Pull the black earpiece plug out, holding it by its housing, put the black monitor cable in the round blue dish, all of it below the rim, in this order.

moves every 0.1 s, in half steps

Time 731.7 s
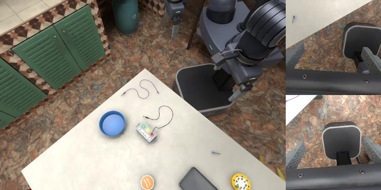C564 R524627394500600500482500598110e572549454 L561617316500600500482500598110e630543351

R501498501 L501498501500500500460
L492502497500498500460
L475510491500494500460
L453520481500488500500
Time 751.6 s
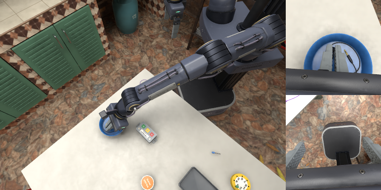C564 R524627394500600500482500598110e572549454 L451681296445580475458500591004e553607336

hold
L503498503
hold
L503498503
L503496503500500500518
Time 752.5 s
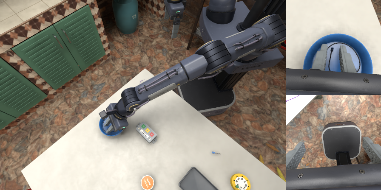C564 R524627394500600500482500598110e572549454 L451681296445580475458500591022e553607336

hold
L503488503500500497500
L507472505503500494500
L515452508505500490500
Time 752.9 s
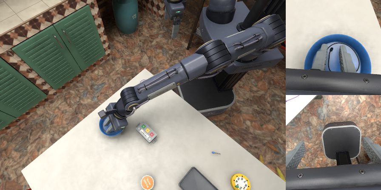C564 R524627394500600500482500598110e572549454 L451679296447581476458500591022e553606336

L527432508506500486500
L540420514508500482500
L555412515511500479500
L569414518511500476500
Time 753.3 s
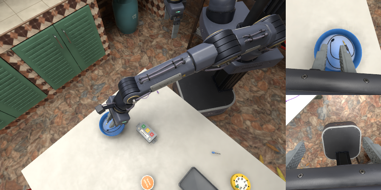C564 R524627394500600500482500598110e572549454 L457666298455587479458500591022e557595336

L579422517511500476500e537438493
L580430519509500478500e539442492
L577442516509500481500
L563458512506500483500
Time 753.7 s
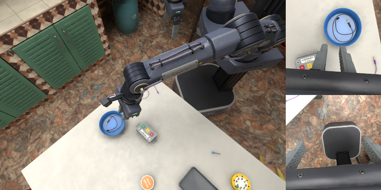C564 R524627394500600500482500598110e572549454 L474650301470595486458500591022e565581335

L546472509505500487500
L529484508503500492500
hold
L506496503
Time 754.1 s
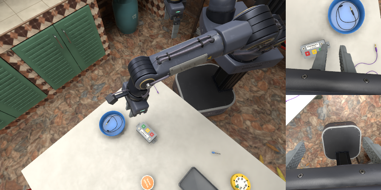C564 R524627394500600500482500598110e572549454 L481646302476596489458500591022e568577335

hold
hold
hold
hold
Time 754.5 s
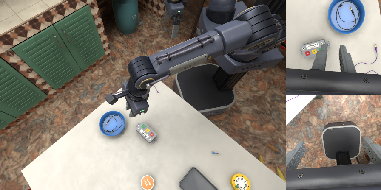C564 R524627394500600500482500598110e572549454 L481646302476597489458500591022e568577335

hold
hold
hold
hold
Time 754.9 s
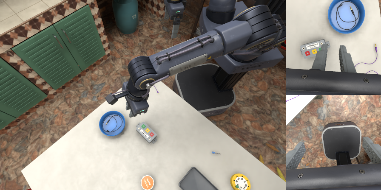C564 R524627394500600500482500598110e572549454 L481646302476597489458500591022e568577335

hold
hold
hold
hold
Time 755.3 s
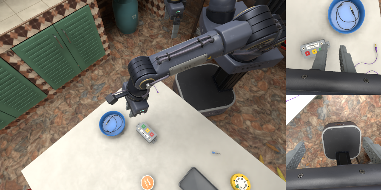C564 R524627394500600500482500598110e572549454 L481646302476597489458500591022e568577335

hold
hold
hold
hold
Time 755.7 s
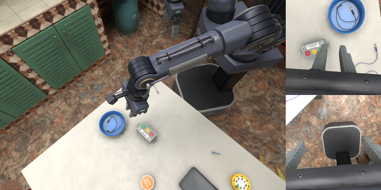C564 R524627394500600500482500598110e572549454 L481646302476597489458500591022e568577335

hold
hold
hold
hold
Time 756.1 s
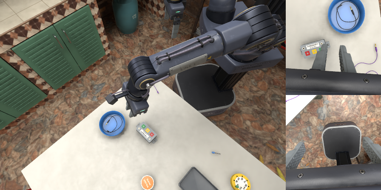C564 R524627394500600500482500598110e572549454 L481646302476597489458500591022e568577335

done
